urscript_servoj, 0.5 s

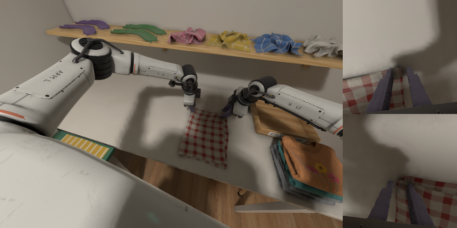R joints 82 19 -95 65 -99 60 -46, 637 -65 804, 29 20 -93, -95 -6 -31, 30. L joints 92 24 -111 78 -97 54 -22, 616 105 803, 33 -12 -94, 94 17 31, 29. Torso joints 314. Base. Head 24 49. Camera 141 32 1279, 60 26 -76, 41 -91 0
servoj([1.4379, 0.3263, -1.6549, 1.1415, -1.7215, 1.0498, -0.8092]) # right
rq_move(196) # right
servoj([1.6074, 0.4143, -1.9362, 1.3548, -1.6943, 0.9417, -0.3899]) # left
rq_move(196) # left
set_torso([0.314])
set_base([0.000, 0.000, 0.0000])
set_head([0.4181, 0.8598])

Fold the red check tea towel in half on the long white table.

servoj([1.4741, 0.3704, -1.6201, 1.1903, -1.6701, 1.0970, -0.8256]) # right
rq_move(204) # right
servoj([1.6568, 0.4422, -1.8993, 1.4190, -1.6379, 1.0000, -0.3997]) # left
set_base([0.000, 0.000, 0.0004])
